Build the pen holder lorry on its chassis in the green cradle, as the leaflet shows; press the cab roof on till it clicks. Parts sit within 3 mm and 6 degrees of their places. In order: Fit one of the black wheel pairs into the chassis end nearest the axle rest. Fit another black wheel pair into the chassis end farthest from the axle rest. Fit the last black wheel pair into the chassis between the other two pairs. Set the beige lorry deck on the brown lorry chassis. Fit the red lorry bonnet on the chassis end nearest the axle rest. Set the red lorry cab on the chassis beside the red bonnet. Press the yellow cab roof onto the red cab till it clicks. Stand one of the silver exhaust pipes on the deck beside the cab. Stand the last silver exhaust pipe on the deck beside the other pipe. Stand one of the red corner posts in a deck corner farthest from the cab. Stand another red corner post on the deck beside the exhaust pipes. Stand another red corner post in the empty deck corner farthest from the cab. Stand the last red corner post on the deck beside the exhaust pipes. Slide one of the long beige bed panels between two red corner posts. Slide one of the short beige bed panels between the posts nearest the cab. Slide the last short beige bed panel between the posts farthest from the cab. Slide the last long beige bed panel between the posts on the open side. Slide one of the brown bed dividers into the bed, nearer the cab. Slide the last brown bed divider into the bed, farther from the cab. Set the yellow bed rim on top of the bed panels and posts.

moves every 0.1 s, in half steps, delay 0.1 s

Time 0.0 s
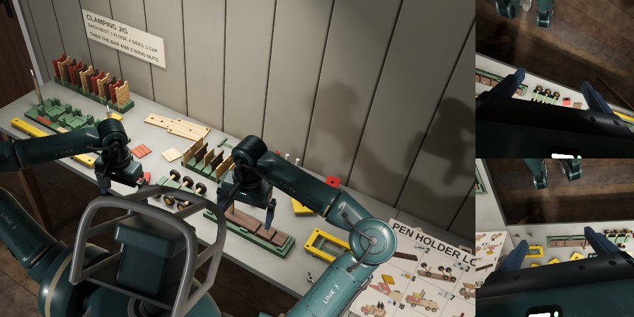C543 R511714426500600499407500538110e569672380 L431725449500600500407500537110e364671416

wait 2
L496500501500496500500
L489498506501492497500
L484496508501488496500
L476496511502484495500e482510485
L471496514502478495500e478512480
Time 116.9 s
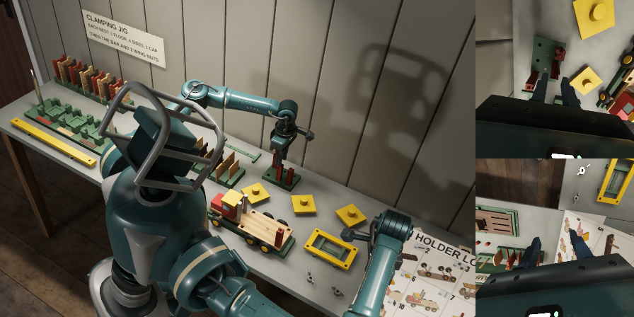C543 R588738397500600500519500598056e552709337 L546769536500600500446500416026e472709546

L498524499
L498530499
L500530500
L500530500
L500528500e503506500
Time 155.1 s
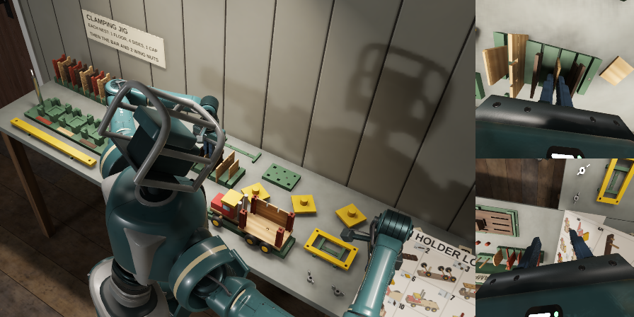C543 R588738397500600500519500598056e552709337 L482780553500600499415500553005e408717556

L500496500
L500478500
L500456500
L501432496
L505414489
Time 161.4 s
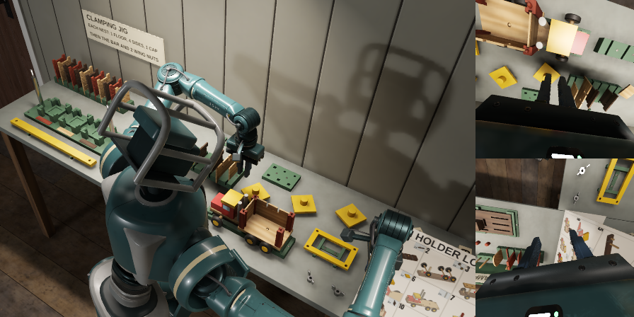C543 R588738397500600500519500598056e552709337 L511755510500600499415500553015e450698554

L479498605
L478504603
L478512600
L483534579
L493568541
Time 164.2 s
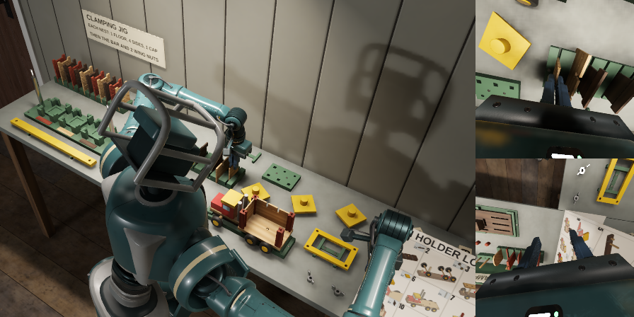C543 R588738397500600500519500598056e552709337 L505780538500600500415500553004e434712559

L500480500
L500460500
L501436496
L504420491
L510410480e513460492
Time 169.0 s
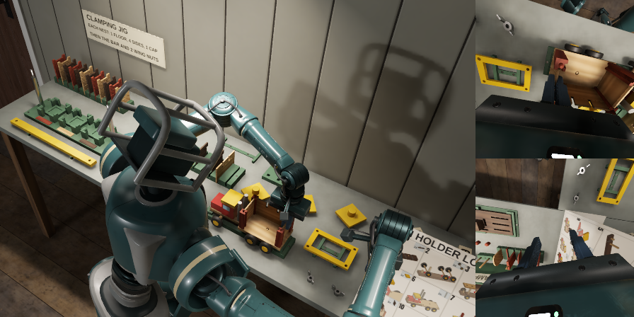C543 R588738397500600500519500598056e552709337 L545770465500600501415499553004e496701519

hold
hold
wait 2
L500502500500500500511
hold
hold
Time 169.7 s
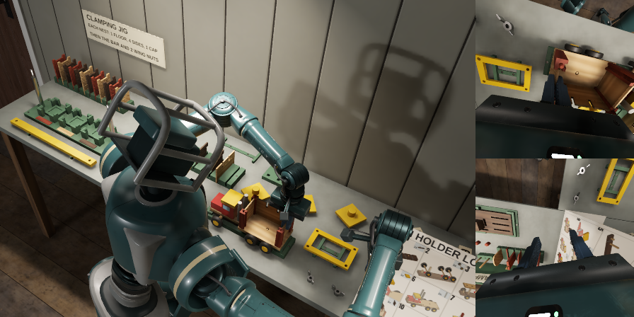C543 R588738397500600500519500598056e552709337 L545770465500600501415499553013e496701519

hold
hold
L500486500
L499466502
L493450510
L487446522
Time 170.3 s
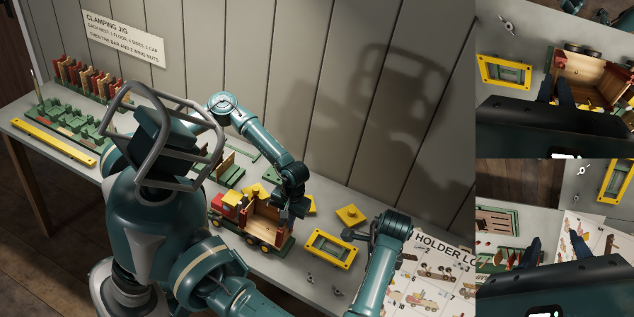C543 R588738397500600500519500598056e552709337 L545766465500600501415499553015e494698520

L471458548e461470541
L455474573
L446488589
L444496593
L444500592
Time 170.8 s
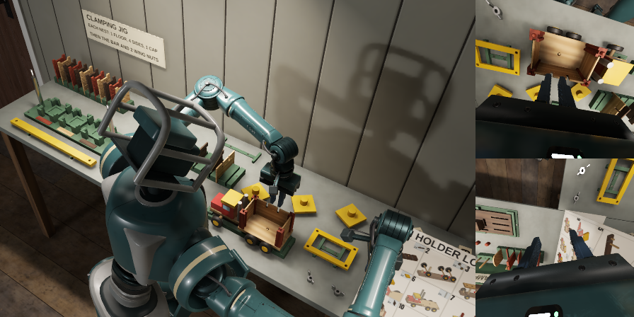C543 R588738397500600500519500598056e552709337 L533758485500600500415500553015e479694536

L444500592e417504564
L444500593e415506557
L444500593500500500500e412508550
L444500593e410512544
L445500591e410516536
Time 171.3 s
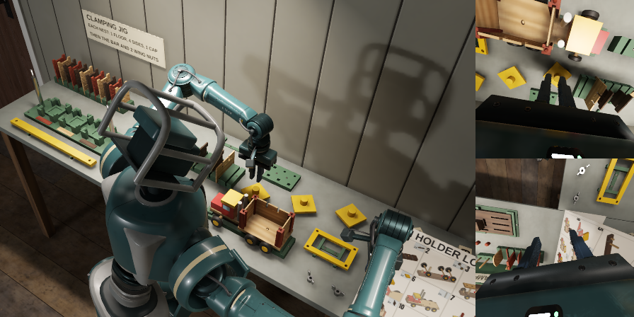C543 R588738397500600500519500598056e552709337 L519758507500600500415500553015e455696552

L445500591e409520531
L444500593e412522523
L444504593e414524517
L445510591e417528512
L454532575e435532508
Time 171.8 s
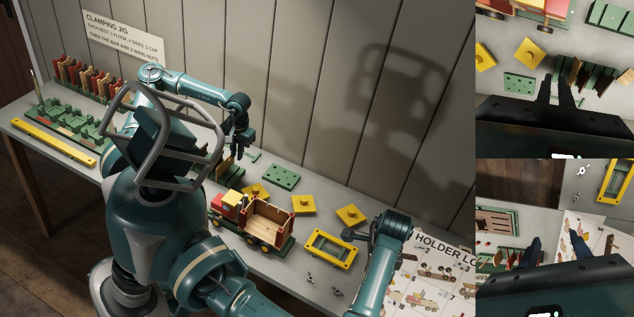C543 R588738397500600500519500598056e552709337 L504758532500600500415500553015e431703558

L466560557e455530505
L481568533
L493558513500500500500
L500534500
L501514498
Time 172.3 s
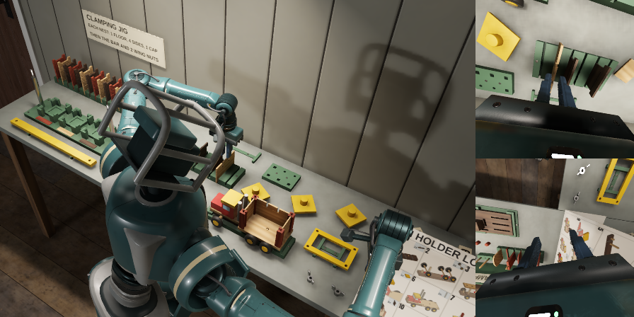C543 R588738397500600500519500598056e552709337 L498772543500600500415500553015e424709559

hold
hold
hold
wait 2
L500514500
L500528500500502500500
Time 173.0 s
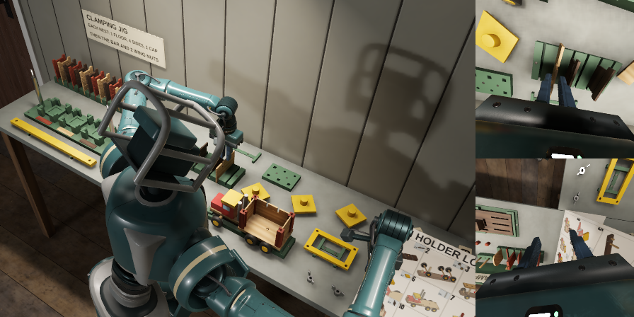C543 R588738397500600500519500598056e552709337 L498774543500600500415500553015e425710559

L500534500
L502530501
L500518500
hold
hold
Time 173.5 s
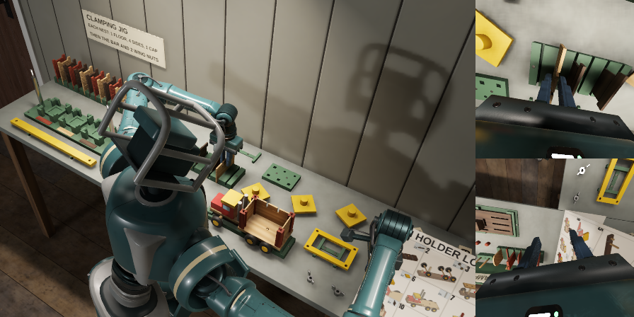C543 R588738397500600500519500598056e552709337 L498780543500600500416500554015e425712559

L500500500500500500485
hold
hold
hold
L500496500
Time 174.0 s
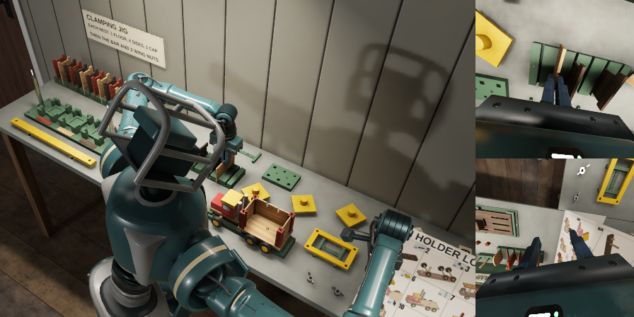C543 R588738397500600500519500598056e552709337 L498780543500600500416500554004e425712559

L500480500
L500460500500498500500
L501438496500486500500
L503426492500472500500
L505422486500464500500e506466495
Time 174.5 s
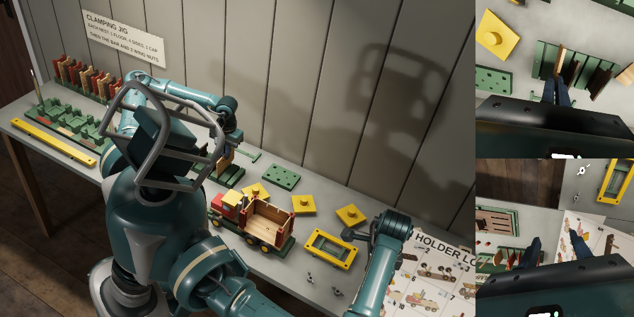C543 R588738397500600500519500598056e552709337 L498768542500600500410500544004e424708559

L509422477499464502500
L513426465499464502500
L515434454500464500500
L521446444500464500500
L525456434500462500500
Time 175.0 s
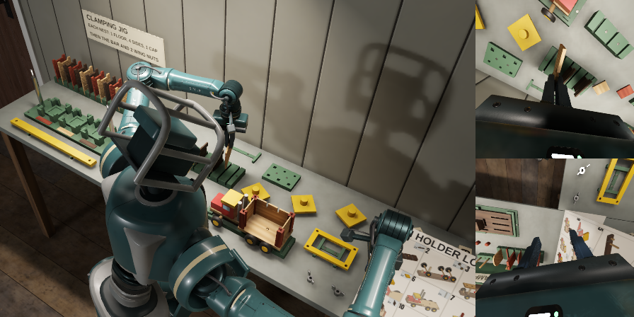C543 R588738397500600500519500598056e552709337 L502749532500600500401500512004e431699557

L527466428498462499500e549460483
L528476427498464499500e551460480
L529486425500464500500e555464478
L529492422500462500500e559468476
L530496421498462499500e559470473
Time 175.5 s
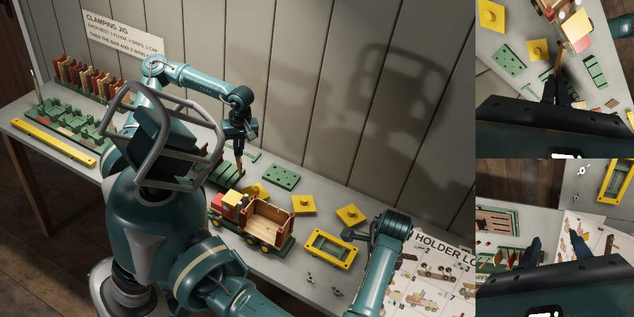C543 R588738397500600500519500598056e552709337 L509743512500600501403500477004e446689551

L530500421498462499500e559470469
L529502422497462500500e560472464
L530500423498464499500
L531500422500464500500
L530500421500462500500
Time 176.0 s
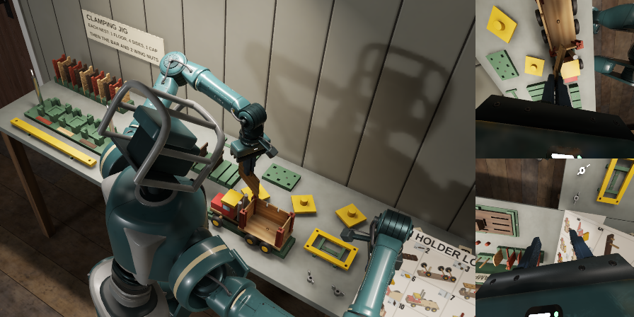C543 R588738397500600500519500598056e552709337 L518743490500600500416500445004e462681541

L529502422498462499500
L529502422498464499500
L529506422500464500500e551478436
L529510425500464500500e545480437
L520522448500472500500
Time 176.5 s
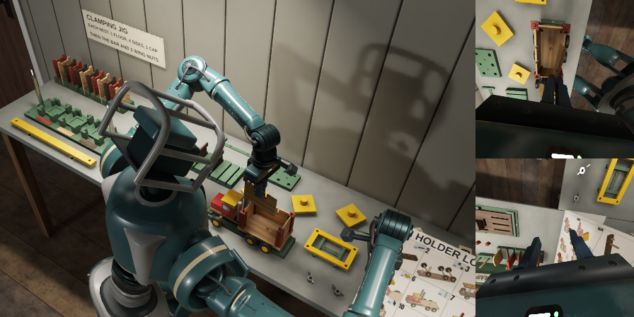C543 R588738397500600500519500598056e552709337 L525745469500600500440500420004e477676525

L510530475498482499500
L503522492498490499500
hold
hold
hold
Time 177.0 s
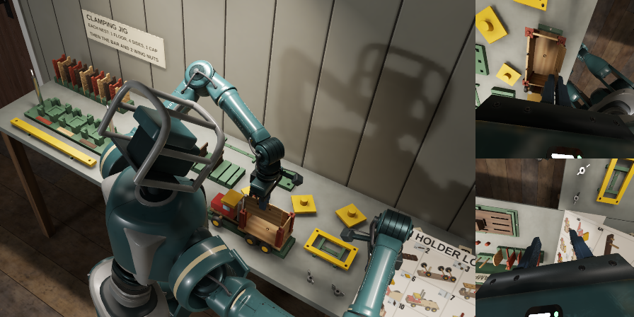C543 R588738397500600500519500598056e552709337 L527749466500600500447500415004e480676522

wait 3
L499506502
L497512500502502501500
L497514500
L500510500
L500510500
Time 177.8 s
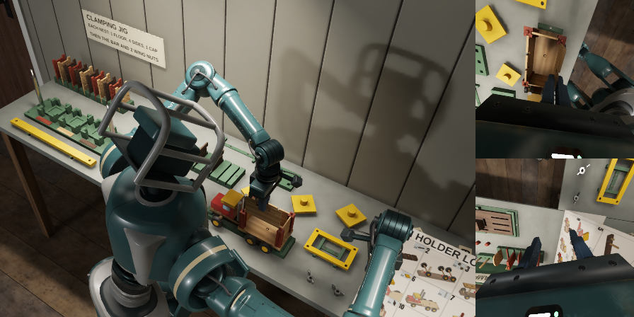C543 R588738397500600500519500598056e552709337 L526751466500600501447500415004e481677522

L500508500
hold
L500502500
hold
hold
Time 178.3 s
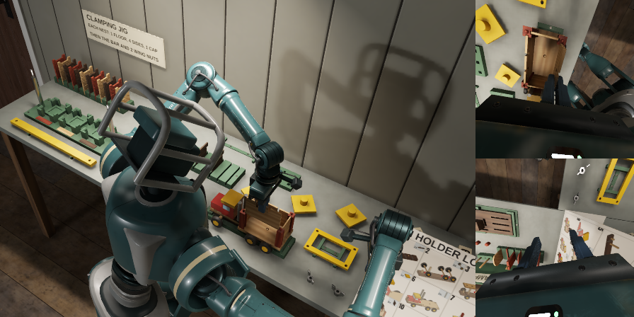C543 R588738397500600500519500598056e552709337 L526752466500600501447500415004e481677522

hold
L500520500
L500542500
L500554500
L500552500
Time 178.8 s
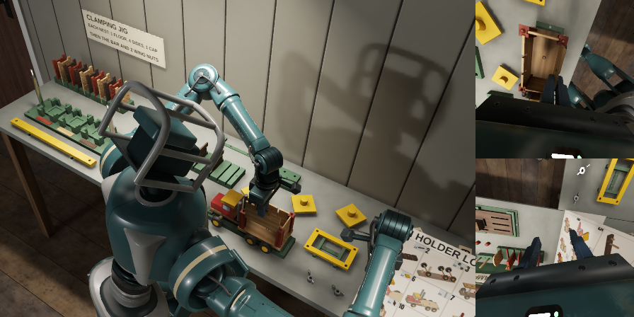C543 R588738397500600500519500598056e552709337 L526760466500600500447500415004e483680522

L500540500
L500526500
L500512500
hold
hold
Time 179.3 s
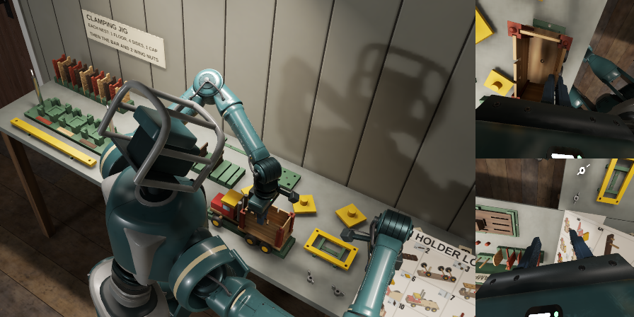C543 R588738397500600500519500598056e552709337 L526766466500600500447500415004e485683522

L500508500
L500516500
L500520500
L500516500
L500510500
